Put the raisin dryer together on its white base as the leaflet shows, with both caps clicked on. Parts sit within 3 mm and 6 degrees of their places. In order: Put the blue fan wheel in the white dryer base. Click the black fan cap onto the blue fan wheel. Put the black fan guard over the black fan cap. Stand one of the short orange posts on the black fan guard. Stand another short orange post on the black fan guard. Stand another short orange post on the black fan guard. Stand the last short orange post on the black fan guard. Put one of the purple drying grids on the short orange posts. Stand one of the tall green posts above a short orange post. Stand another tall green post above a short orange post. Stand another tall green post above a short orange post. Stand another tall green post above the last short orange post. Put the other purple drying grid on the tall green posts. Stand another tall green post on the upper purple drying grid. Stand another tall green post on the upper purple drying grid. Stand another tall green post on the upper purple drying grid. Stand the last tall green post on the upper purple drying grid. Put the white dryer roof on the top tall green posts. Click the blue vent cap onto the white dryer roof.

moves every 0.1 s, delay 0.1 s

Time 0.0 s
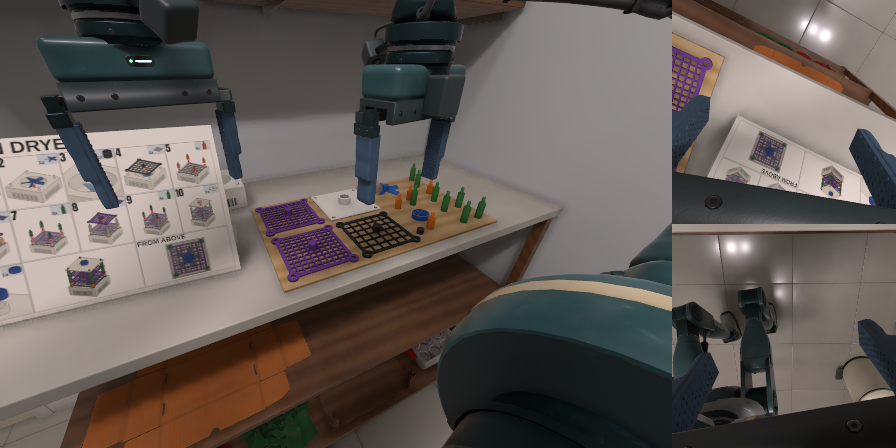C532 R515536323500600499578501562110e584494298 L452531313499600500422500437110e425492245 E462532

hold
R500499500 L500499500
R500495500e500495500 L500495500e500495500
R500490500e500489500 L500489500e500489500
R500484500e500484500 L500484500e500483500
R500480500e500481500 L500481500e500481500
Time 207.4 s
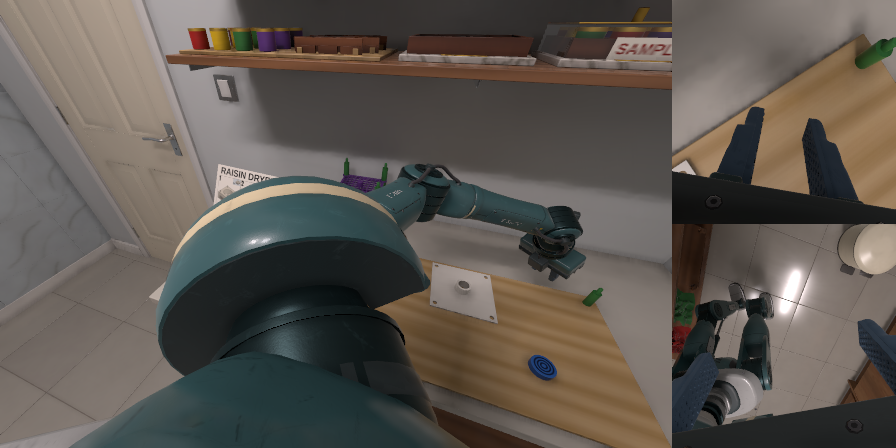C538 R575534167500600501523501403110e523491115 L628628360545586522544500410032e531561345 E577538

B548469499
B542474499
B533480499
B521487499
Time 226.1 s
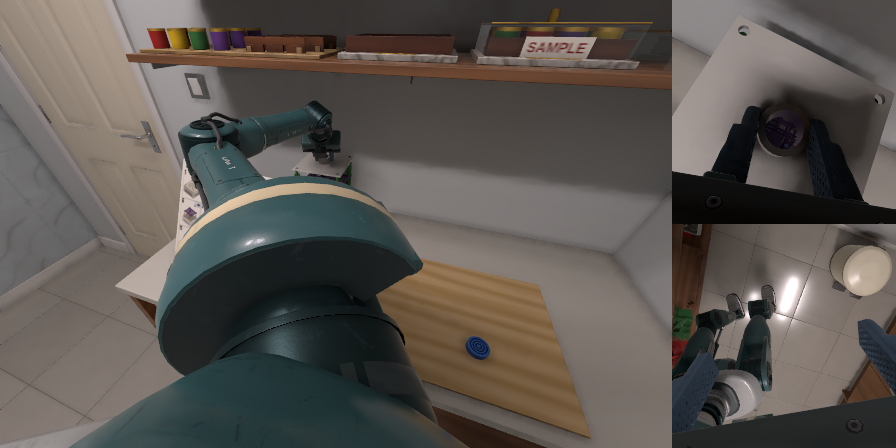C538 R575534167499600501523501403110e522491116 L483591448502576565600501495037e444543348 E577538

L500515500
L500515501
L500509501
hold
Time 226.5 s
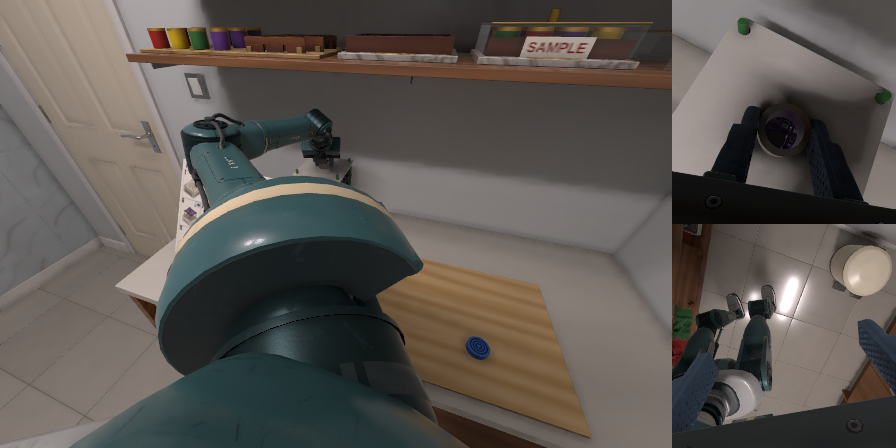C538 R575534167499600501523501403110e523491116 L483595448503576565600500496036e445544349 E577538

hold
hold
L500504500499499500514
hold
L500503501500500499500
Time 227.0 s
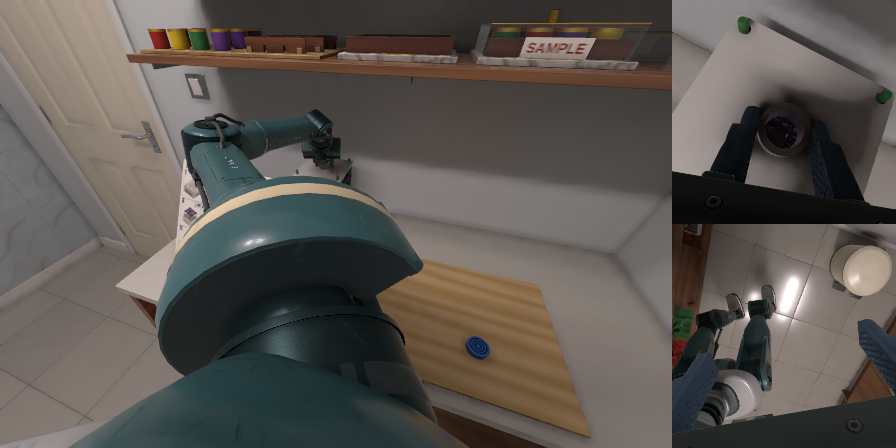C538 R575534167499600501523501403110e523491115 L483596448502576564600500496046e445544349 E577538

hold
L499496499500500500510
L500487498
L505484488500501500500
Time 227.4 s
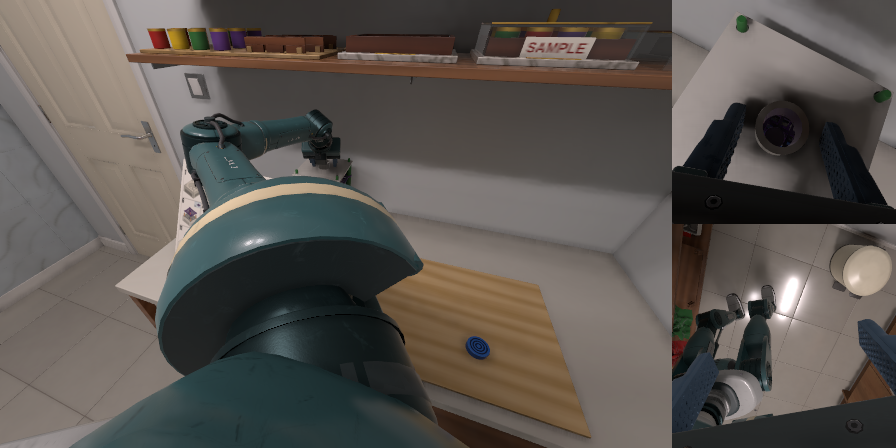C538 R575534167499600501523501403110e523491115 L483595448502576564600500496060e445544348 E577538

L512490470500502500500e483501489
L517497456500503500500
L520500450500503500500
L521502448499503500500
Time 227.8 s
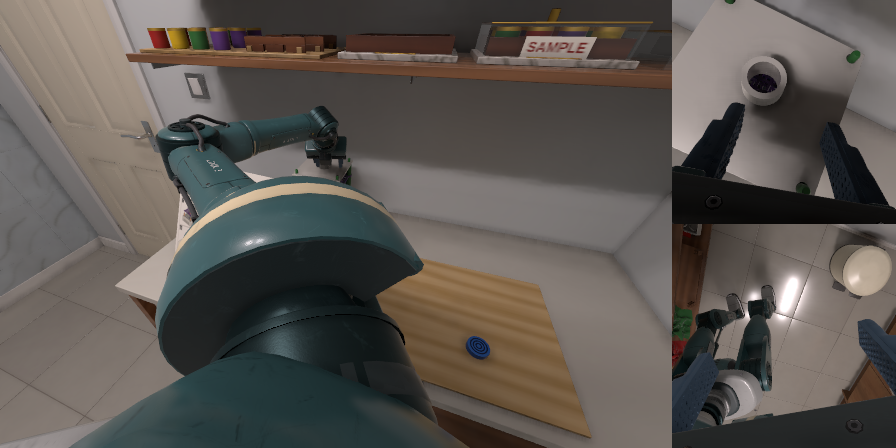C538 R575534167499600501523501403110e523491115 L488591435504576565600500493060e439543344 E577538

L523504448499503500500e484499486
L524505448499504500500e488501489
L525506450500503500500e494501494
L527508450500503500500e498500498
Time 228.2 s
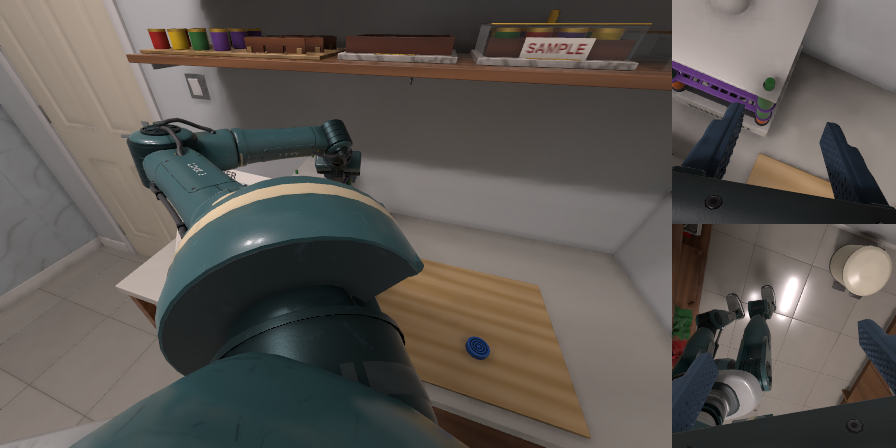C538 R575534167499600501523501403110e523492115 L498592414508576564599500488060e432542338 E577538

L529510451499503500500e503501503
L530511453499503500500e508501508
L531513454499503500500e512502512
L532514455499503500500e519502517
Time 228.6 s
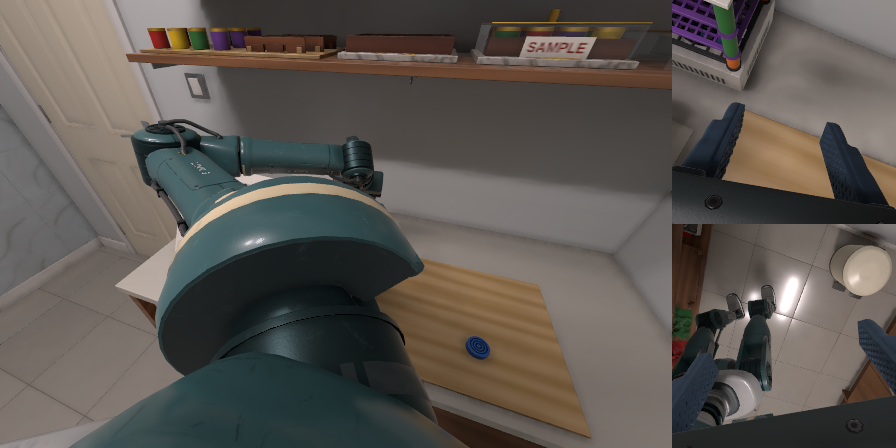C538 R575534167499600501523501403110e523491115 L510596394510576564599500484060e433542339 E577538

L533515456499503501500e527503522
L534514457500503500500e532503524
L533515457500503500500
L533515457
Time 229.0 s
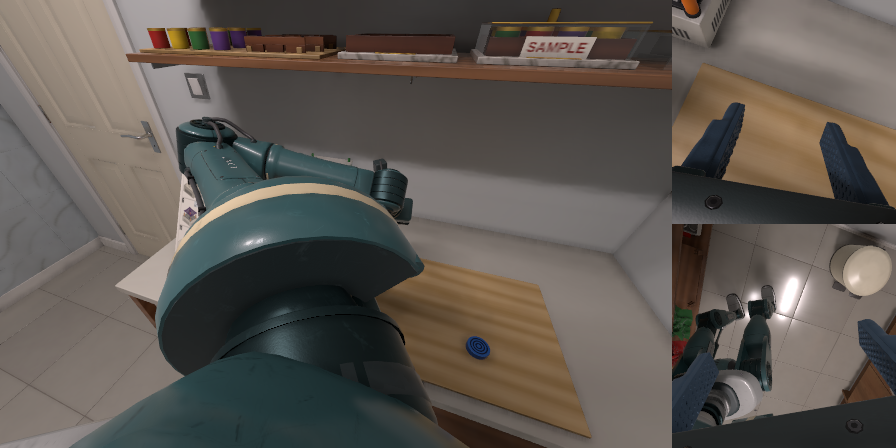C538 R575533167499600501523501403110e522491115 L526602373513576563598500480060e447543350 E577538

L534515457500502500500
L534515457500503500500
L533515457499503500500
L533514457499503500500
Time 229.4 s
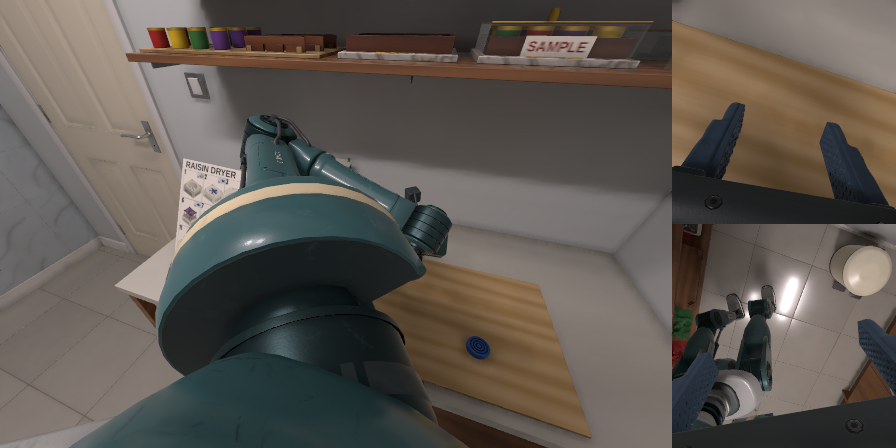C538 R575533167499600501523501403110e522491115 L541608356516576563597500476060e471545359 E577538

L533515457e572508506
L534515457500502501500
L535514457500503500500
L534515456500503500500
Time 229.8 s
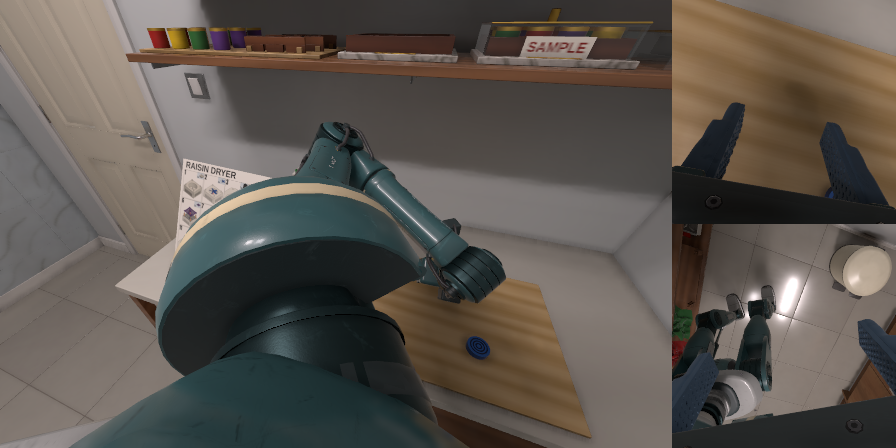C538 R575534167499600500523501403110e522491115 L555615338517576562596500473060e501550359 E577538

L533514457500503500500
L532515458499503500500e556512476
L530516461499503500500
L523517470
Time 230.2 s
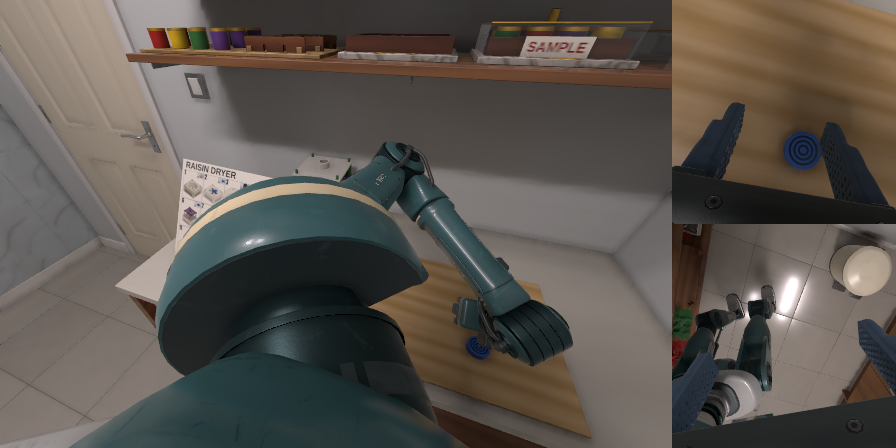C538 R575534167499600500523501403110e522491115 L569621321520577561595500469060e525556350 E577538

L513519483
L505516494
L502508498
L500502499
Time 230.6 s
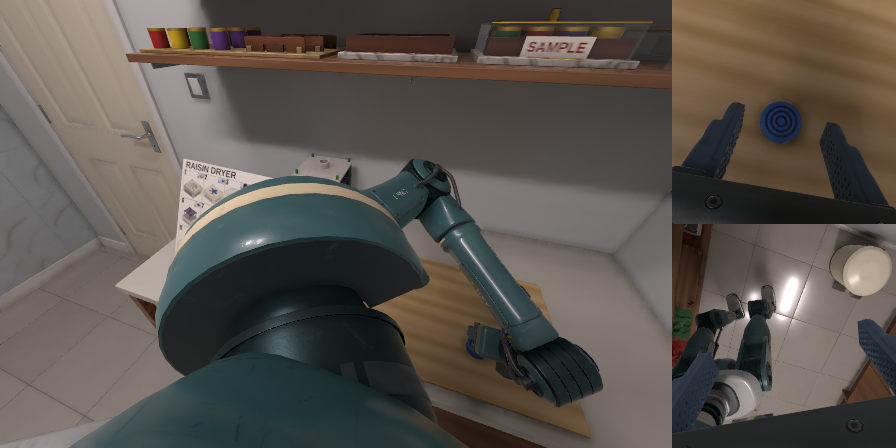C538 R575534167499600501523501403110e522491115 L572627316520577561595500469060e531560346 E577538

hold
hold
L502508505500501500500
L504516509
L505522512
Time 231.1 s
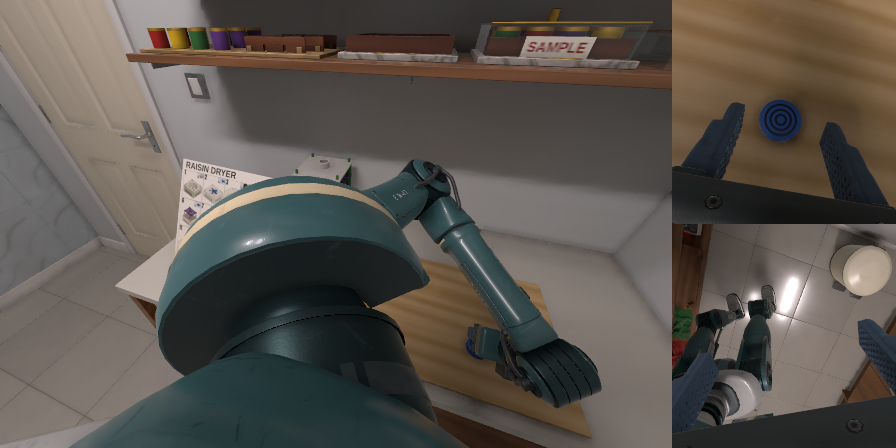C538 R575534167499600501523501403110e523491115 L573628317520577561595500468060e530560346 E577538

L505525512
L503527508
L502526504
L500521500
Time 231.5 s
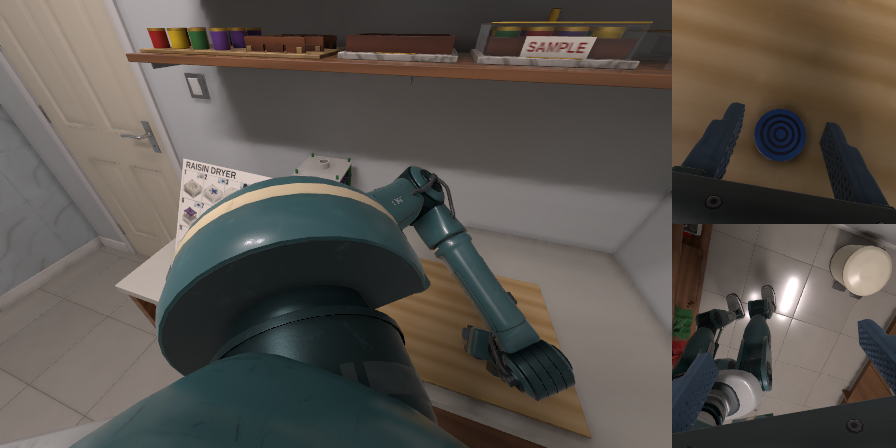C538 R575534167499600501523501403110e522491115 L574640321520577561595500468060e529565345 E577538

L500515500
L500508499
hold
L500500500
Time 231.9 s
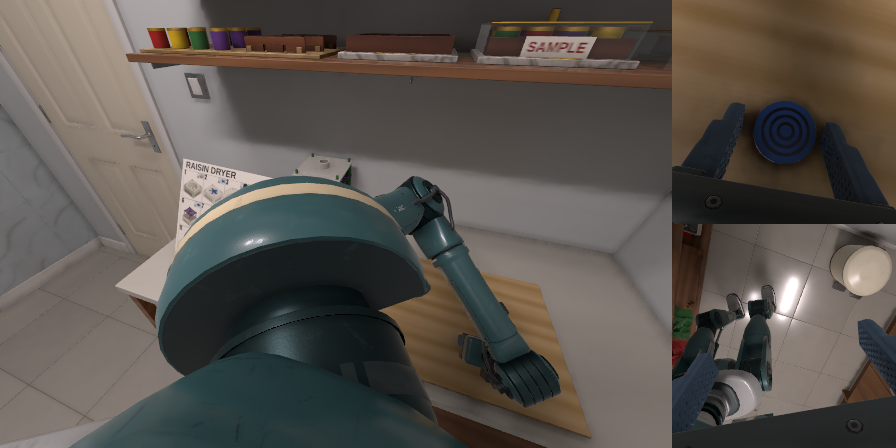C538 R575534167499600501523501403110e522491115 L574645321521577561595500468060e529567344 E577538

hold
L500500500500500500460
L500500500500500500460
L500500500500500500460
L500500500500500500460
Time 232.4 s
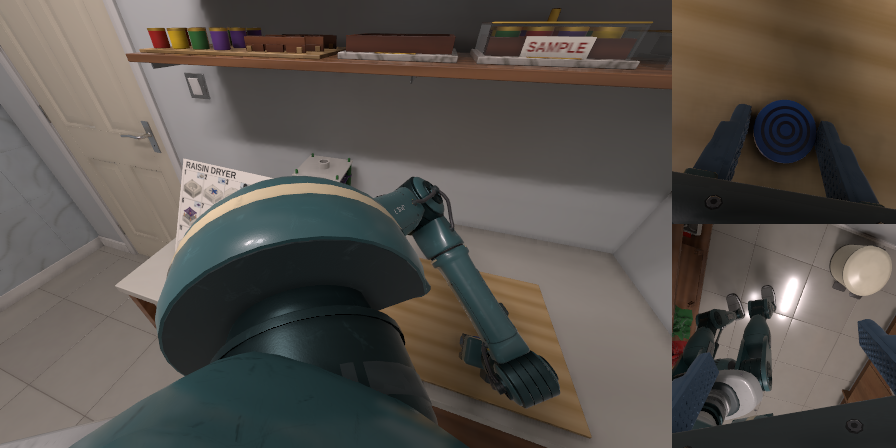C538 R575534167499600501523501403110e522491115 L574645321521577561595500468047e529567344 E577538

L500498500500500500490
L500490501500500500490e500492503
L498481504500500500490e496488507
L490477517e484482516
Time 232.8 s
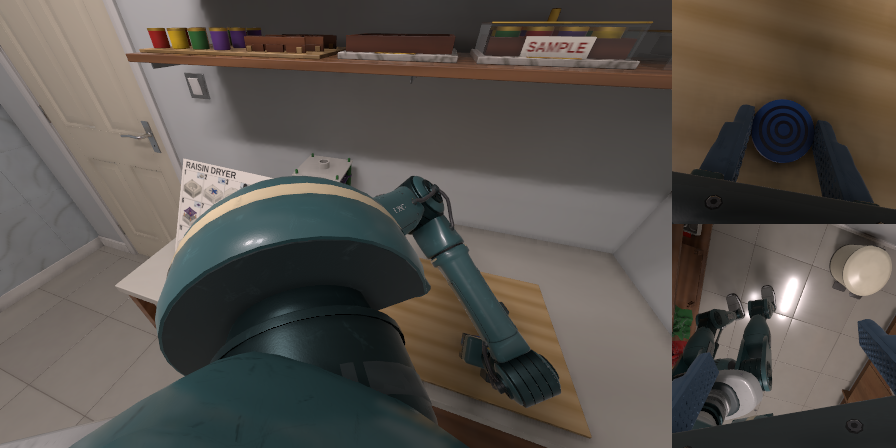C538 R575534167499600501523501403110e522491115 L574643322521577561595500468046e529565346 E577538

L482478531
L477478539
L474477542
L474476543
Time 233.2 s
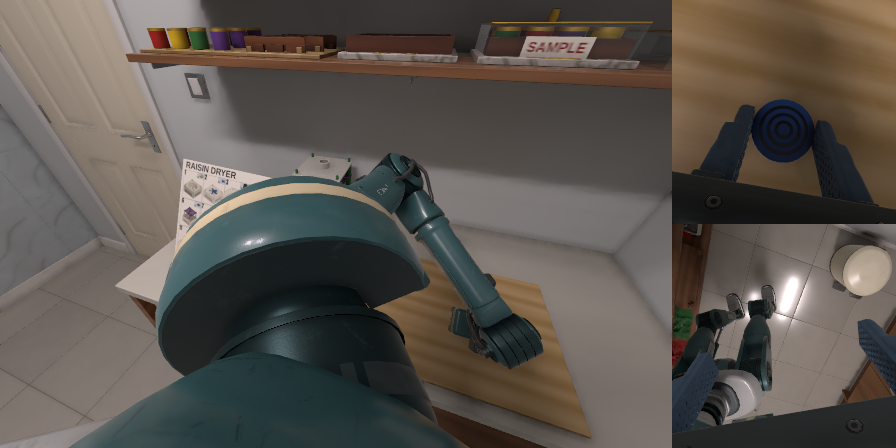C538 R575534167499600501523501403110e523491115 L567633334521577561595500468046e512556356 E577538

L475476544
L475477543
L474477543
L474476543
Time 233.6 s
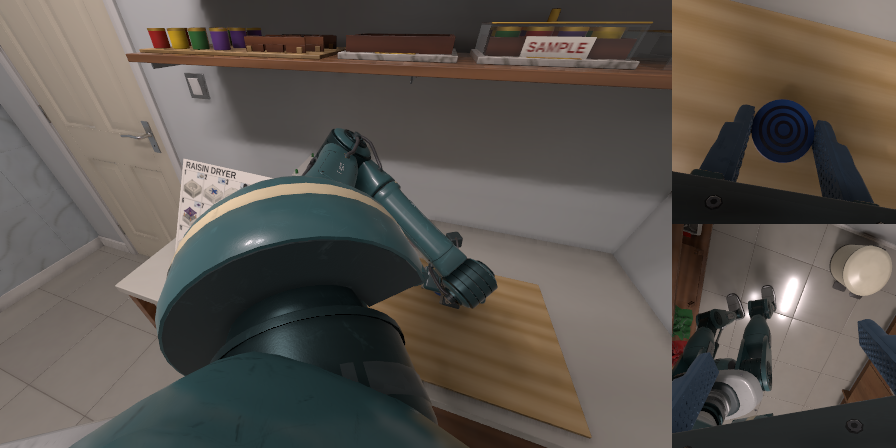C538 R575534167499600501523501403110e523491115 L556623352521577561595500468046e488549361 E577538

L475476543
L475476543
L474477543
L474477543e451497484
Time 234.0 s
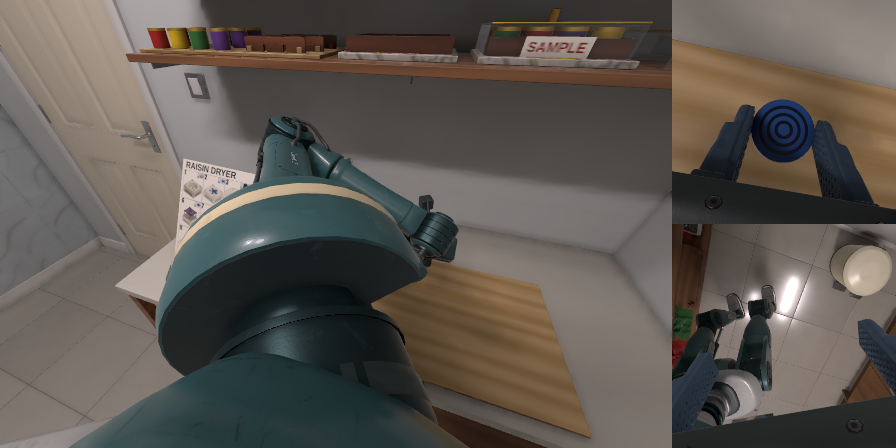C538 R575534167499600501523501403110e523491115 L544613370520577561595500468046e464545357 E577538

L475476543e455500482
L475476543500500499500e462501482
L474477542e468500483
L472479542
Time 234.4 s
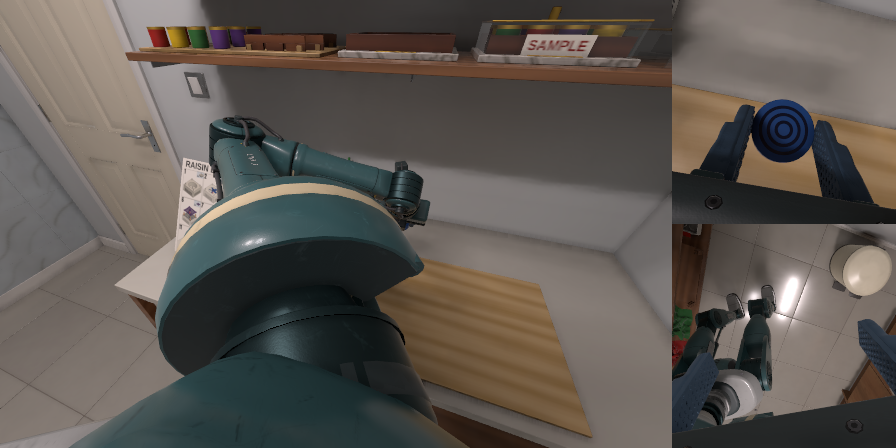C538 R575533167499600501523501403110e523491115 L533603388521577561595500468046e448545350 E577538

L470480542
L468481542
L467483541
L466485540501500500500e486500489
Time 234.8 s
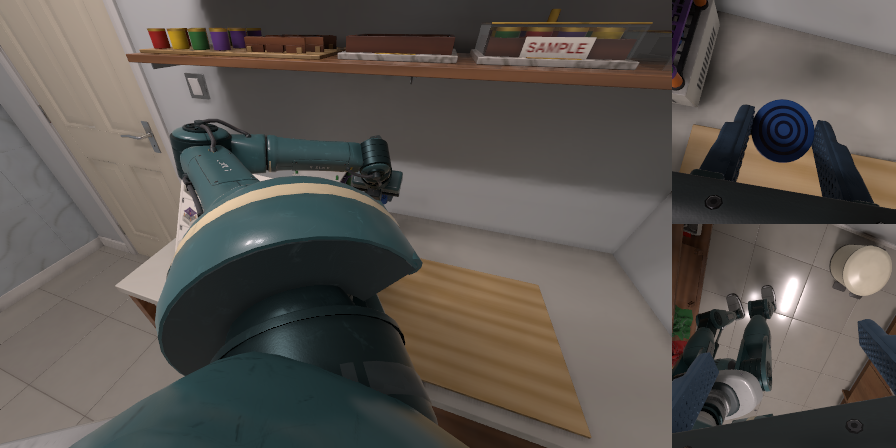C538 R575534167499600501523501403110e523491115 L520595405521577560595500468046e439544344 E577538

L464487539e488502491
L462488538e490502492
L461490537
L459492536
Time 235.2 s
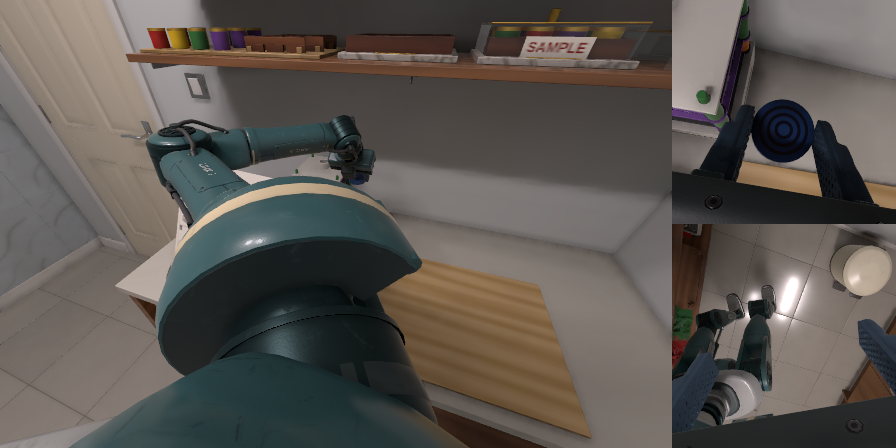C538 R575534167499600501523501403110e523491115 L505590421521577561595500468046e435544341 E577538

L458494534
L459495532
L462496529e500504500
L471497523e502505502
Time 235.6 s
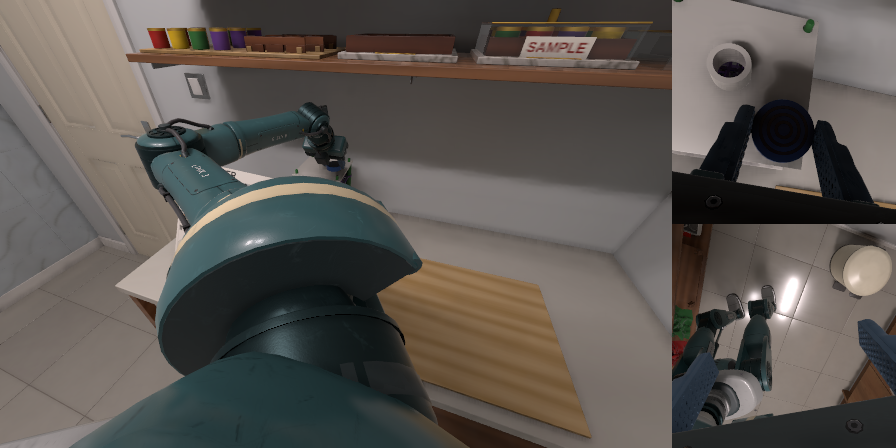C538 R575534167499600501523501403110e523491115 L489588433521577561595500468046e434543340 E577538

L480498516e503505503
L490499508
hold
hold
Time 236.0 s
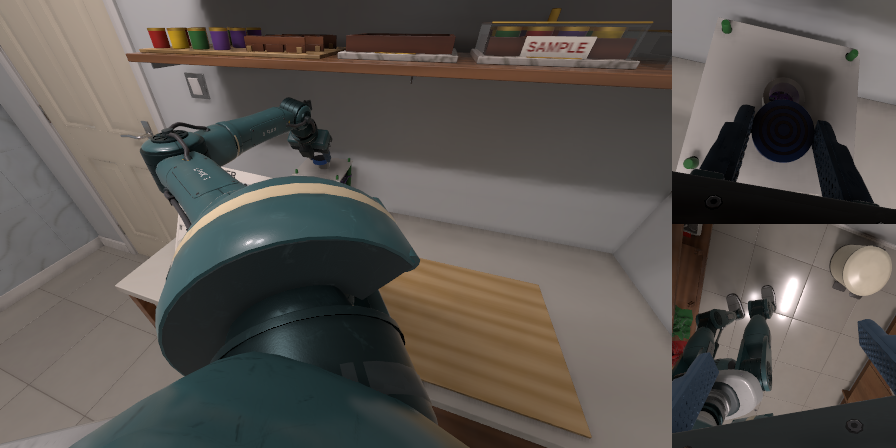C538 R575534167499600501523501403110e522491115 L480587440521577561595500468046e434545340 E577538

hold
L503500508
L505501517
L508502520
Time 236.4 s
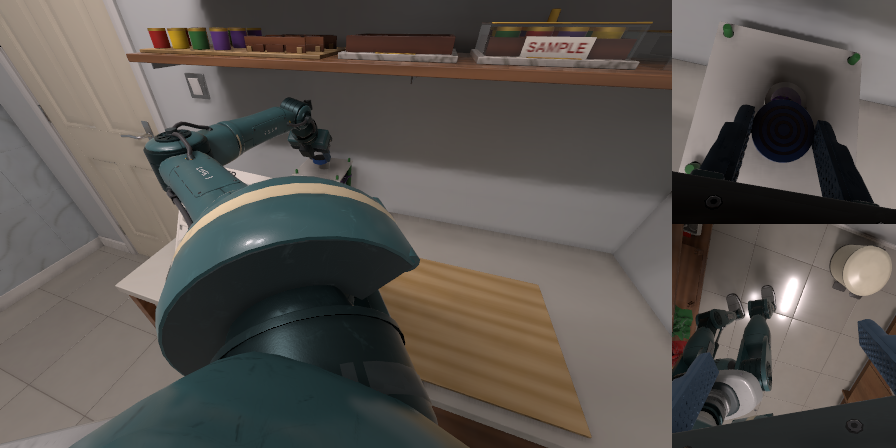C538 R575534167499600501523501403110e523491116 L481587443521577561595500468046e437545343 E577538

L507502518
L504505511
L501509503
L499512500
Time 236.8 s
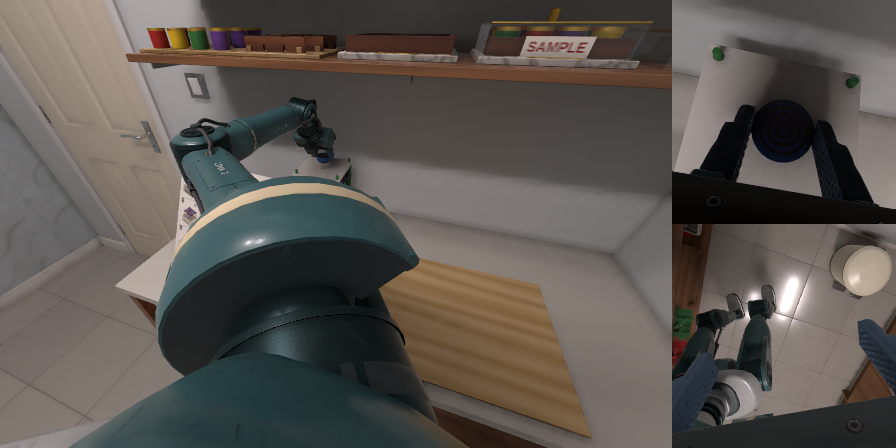C538 R575534167499600501523501403110e522491115 L483589448520577561595500468046e442545346 E577538

L499511500
L500507500
hold
hold
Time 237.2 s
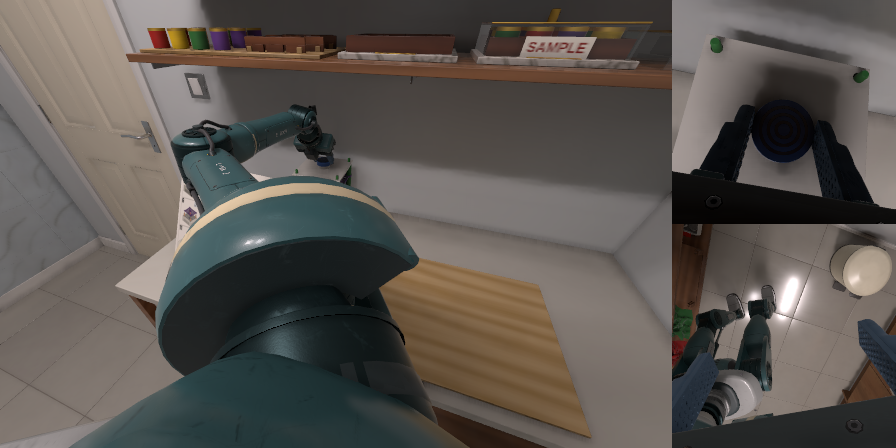C538 R575534167499600501523501403110e522491116 L483592448520576561595500468046e442546346 E577538

hold
L500504500
L500506500
L500509500
L500511500
hold
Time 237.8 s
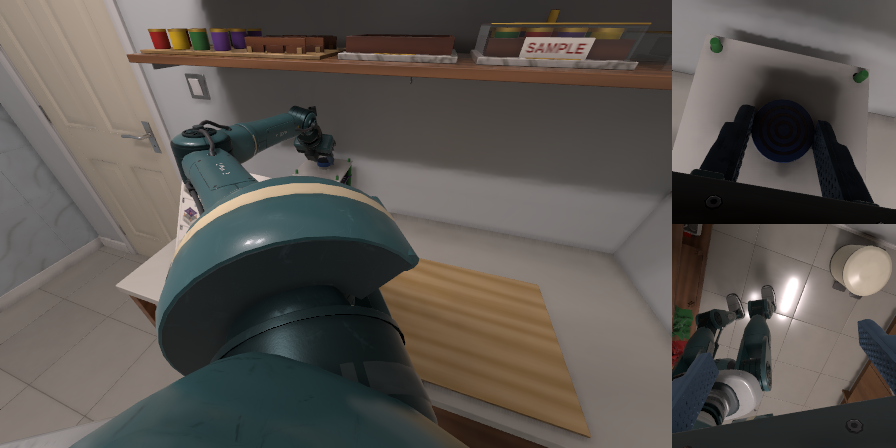C538 R575534167499600501523501403110e523491116 L483593449521575562595500468046e442546347 E577538

L500509500
L500503500
L500498500
L500496501
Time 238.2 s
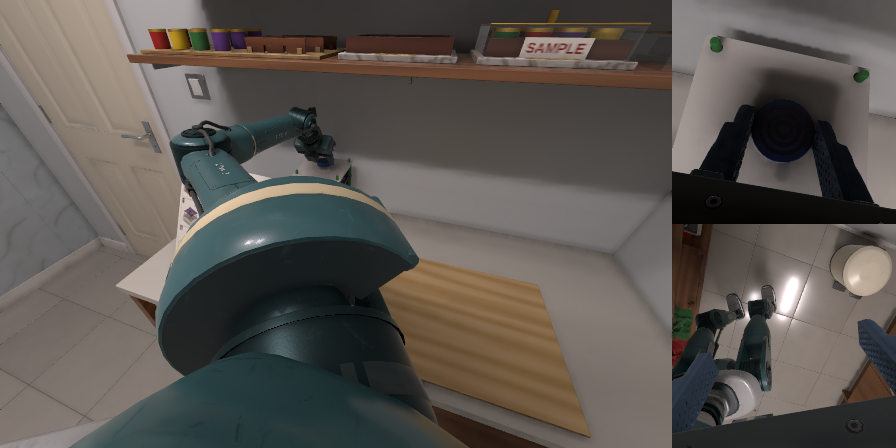C538 R575534167499600501523501403110e523491116 L483593448521576562595500468046e441546346 E577538

hold
hold
hold
hold
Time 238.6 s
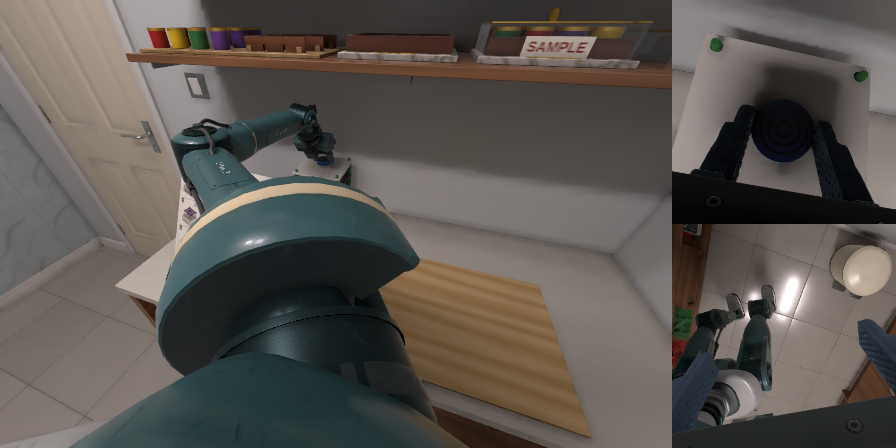C538 R575534167499600501523501403110e522491115 L483592448520577561595500468046e442545346 E577538

L500502500
L500503499500500500514
hold
L500501500
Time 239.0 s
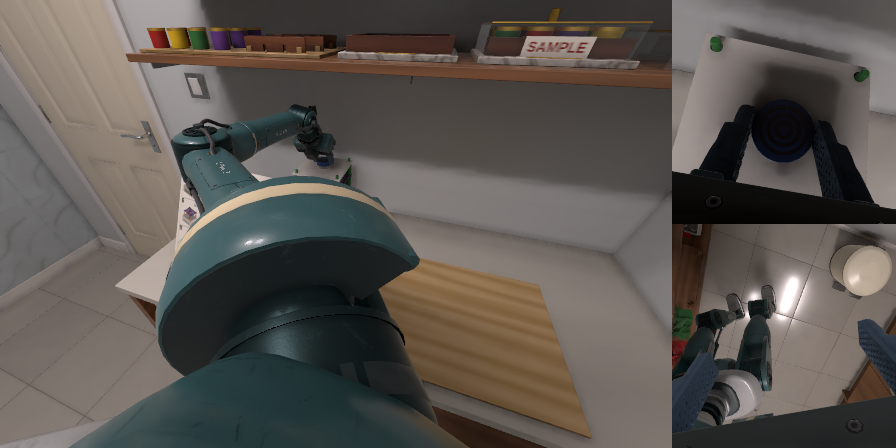C538 R575534167499600501523501403110e522491115 L483592448521577561595500468050e442546346 E577538

hold
L500500500
L500493498e497501497
L500485493e493501494
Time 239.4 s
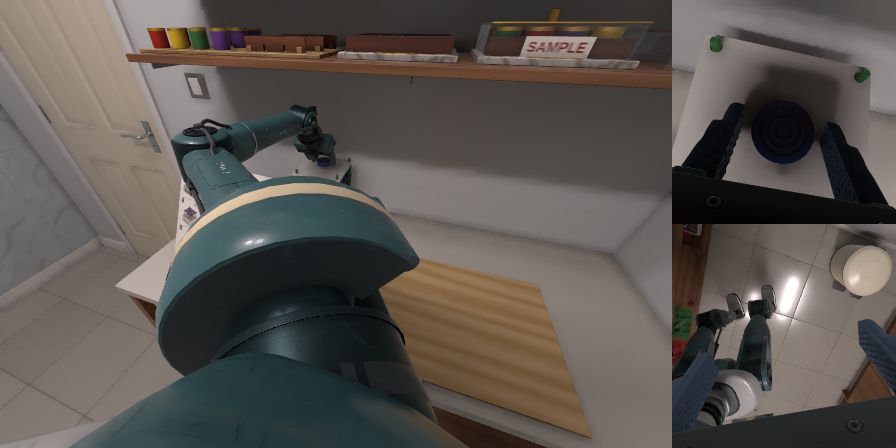C538 R575534167499600501523501403110e522491115 L483592448520577561595500468060e442546346 E577538

L500484480
L500487466
L500488456
L501487452e472496473
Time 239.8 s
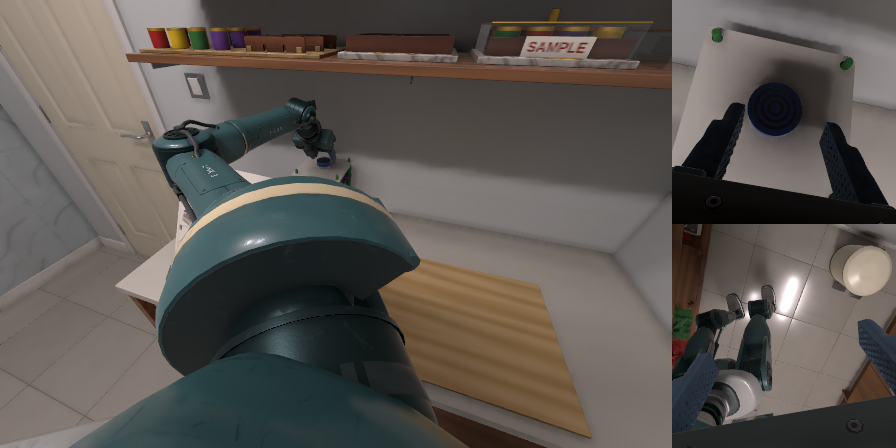C538 R575534167499600501523501403110e522491115 L483586438520577561595500468060e433544338 E577538

L502488451
L502488451
L501489454
L501490459e484499477
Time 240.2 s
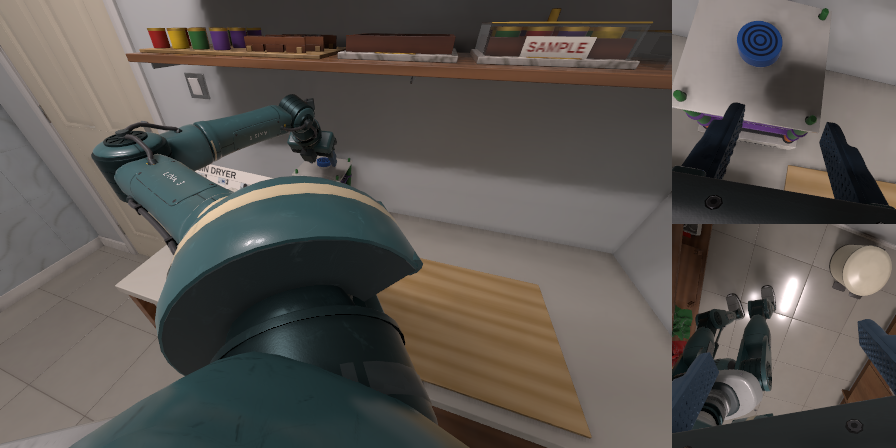C538 R575534167499600500523501403110e523491115 L484581421520576561595501468060e425542329 E577538

L501492468
L501495478
L501499488
L501499496
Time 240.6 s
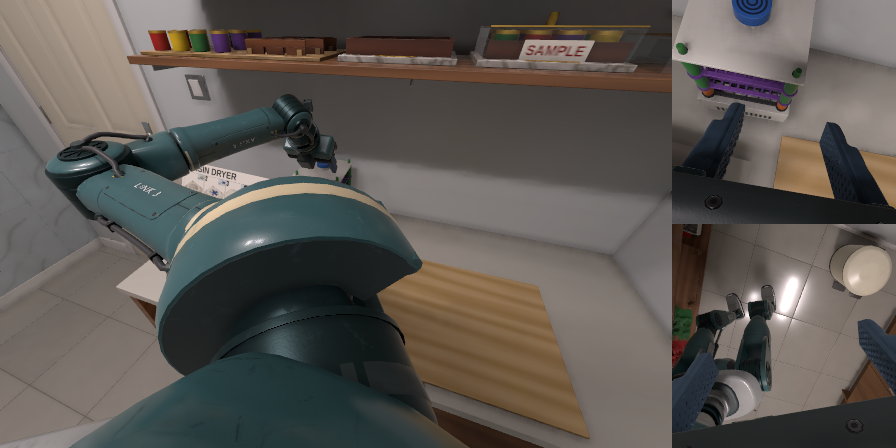C538 R575535167499600501523501403110e523492115 L484579406520576561595500468060e419543321 E577538

hold
hold
hold
hold
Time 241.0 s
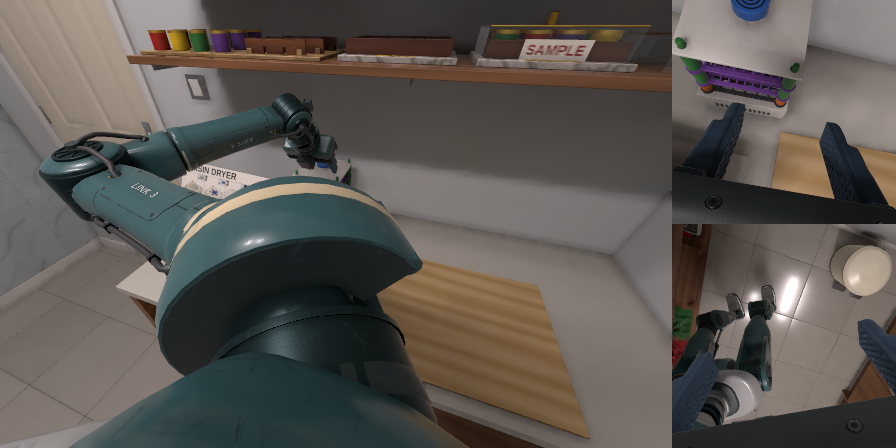C538 R575535167499600501523501403110e523492115 L484579406521577561595500468060e419542321 E577538

hold
hold
hold
hold
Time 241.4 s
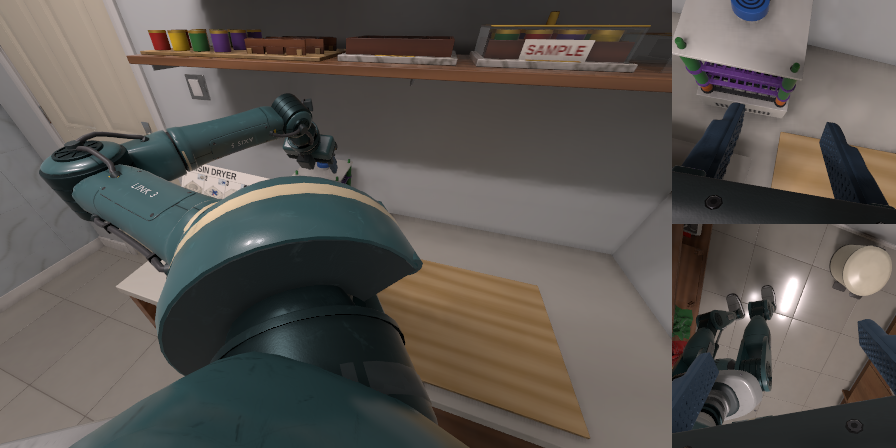C538 R575535167499600501523501403110e523492115 L484579406521577561595500468060e419542321 E577538

hold
hold
hold
hold
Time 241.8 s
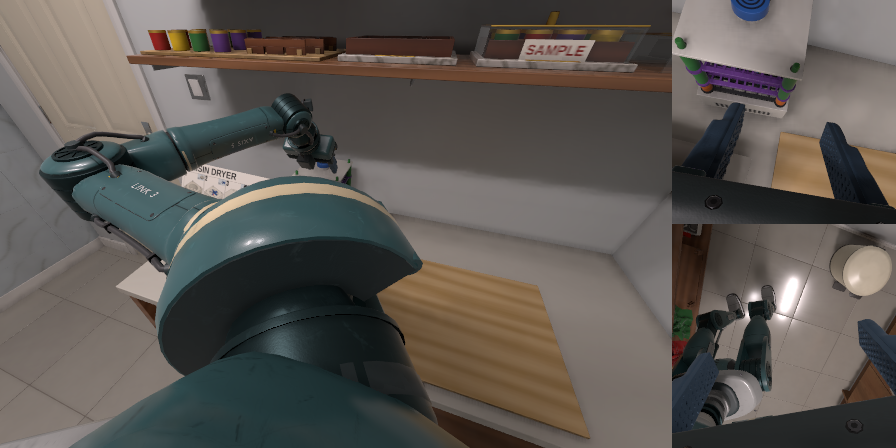C538 R575535167499600501523501403110e523492115 L484579406521577561595500468060e419542321 E577538

done
